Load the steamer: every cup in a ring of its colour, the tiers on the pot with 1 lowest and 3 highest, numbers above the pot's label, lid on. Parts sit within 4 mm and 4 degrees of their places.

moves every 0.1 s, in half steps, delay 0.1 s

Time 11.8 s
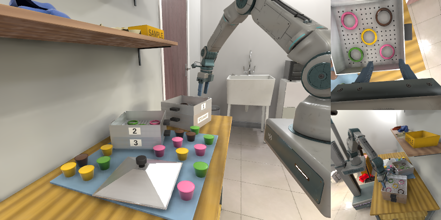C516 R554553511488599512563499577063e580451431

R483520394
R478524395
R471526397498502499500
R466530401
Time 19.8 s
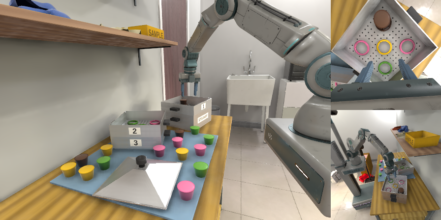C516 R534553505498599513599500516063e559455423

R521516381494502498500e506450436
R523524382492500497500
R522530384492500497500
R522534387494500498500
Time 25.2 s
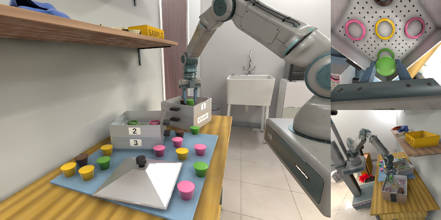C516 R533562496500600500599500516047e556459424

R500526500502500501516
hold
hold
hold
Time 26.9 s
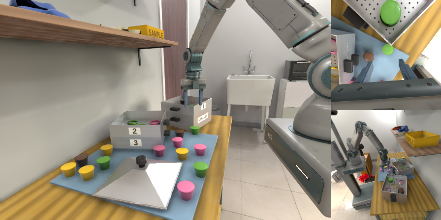C516 R532558463500600500599500516063e559442404

R501530393
R501534396
R501538396
R499542400
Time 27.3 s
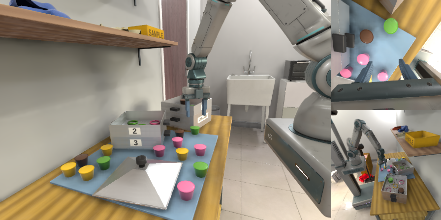C516 R532565442500600500599500516063e560437395

R501546401
R499550410
R500550420498502499500
R499546441
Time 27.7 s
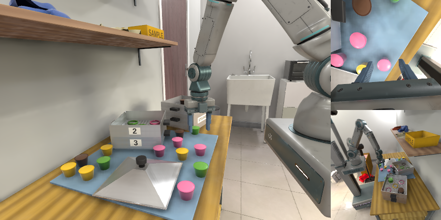C516 R531574422500600500599500516063e556438389

R500538461
R501524481
hold
hold
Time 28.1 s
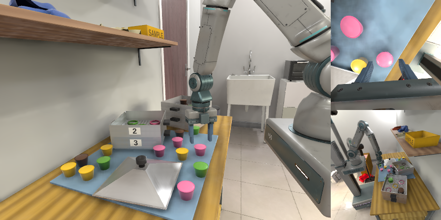C516 R531581415500600499599500515063e552441389

hold
hold
R496524499
R494546498502500501500
R496548499
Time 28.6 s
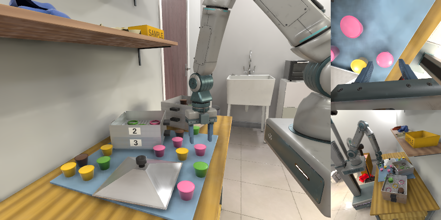C516 R531583415500600499599500515063e551442390

R499532502
R500516500
hold
hold
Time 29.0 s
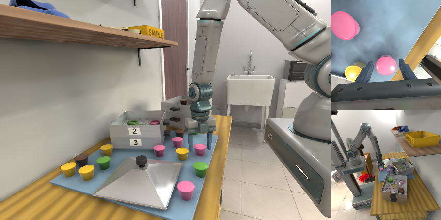C516 R530590415500600500599500515063e546447395

R500500500500500500482
R500500500
hold
hold
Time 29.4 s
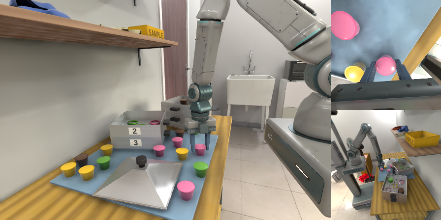C516 R530590415500600500599500515047e546447395

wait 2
R500478500
R501456503
R504436519
R509428540
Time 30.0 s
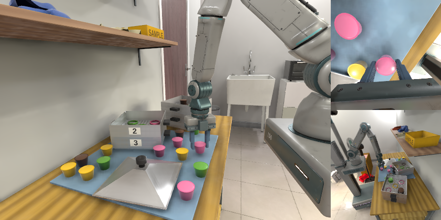C516 R530586415500600500599500515047e548444392

R513428565
R515432581
R516438593
R516444596
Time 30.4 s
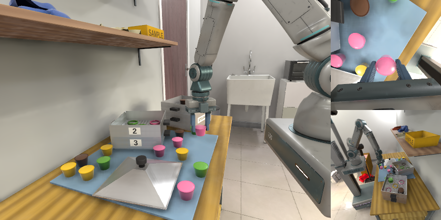C516 R532571426500600500599500515047e558437390

R518450597500498500500
R517454599
R519458603500500500500
R519462603e502514536
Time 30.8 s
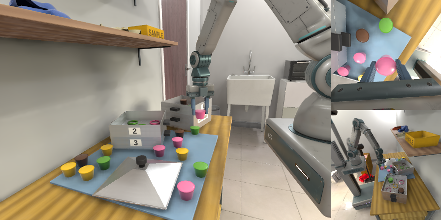C516 R536560447500600500599500516047e563435395

R518466605
R518470605
R521472607
R520476609
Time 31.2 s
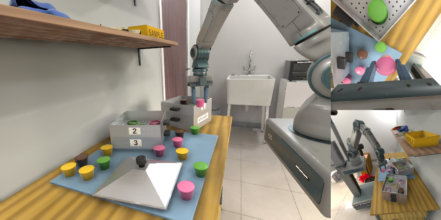C516 R541553468500600500599500516047e564439404

R518482607
R518486607
R519492610
R519498610
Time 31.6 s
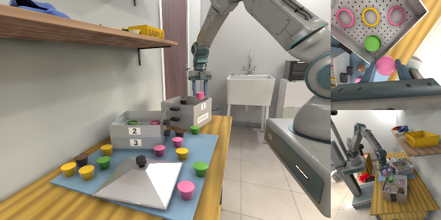C516 R545549490500600499599500516047e564446416

R519506603
R517512592
R513520570
R508526549
